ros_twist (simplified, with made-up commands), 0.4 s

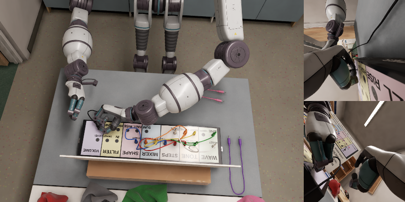R 680 -336 162, 92 -16 -36, 40 37 84, 12, tips 24 35 133, 26 81 135, 9 54 93. L 679 -244 75, 58 -65 -50, 71 70 -9, 0, tips 24 -43 133, 27 -68 137, 9 -56 78. Base. Camera 1063 -10 1194, -43 0 -90, -5 100 3

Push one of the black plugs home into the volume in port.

right_twist: {linear: {x: 0.000, y: 0.000, z: 0.000}, angular: {x: 0.00, y: 0.00, z: 0.00}}
right_gripper: {position: 0.012}
right_thumb: {thumb_x: 0.000, thumb_y: 0.000, thumb_z: 0.000}
right_index: {index_x: 0.000, index_y: 0.000, index_z: 0.000}
right_middle: {middle_x: 0.000, middle_y: 0.000, middle_z: 0.000}
left_twist: {linear: {x: 0.000, y: 0.000, z: -0.001}, angular: {x: 0.00, y: 0.00, z: 0.00}}
left_gripper: {position: 0.001}
left_thumb: {thumb_x: -0.001, thumb_y: 0.007, thumb_z: 0.005}
left_index: {index_x: -0.003, index_y: -0.010, index_z: 0.007}
left_middle: {middle_x: 0.000, middle_y: 0.000, middle_z: 0.000}
cmd_vel: {linear: {x: 0.000, y: 0.000}, angular: {z: 0.000}}
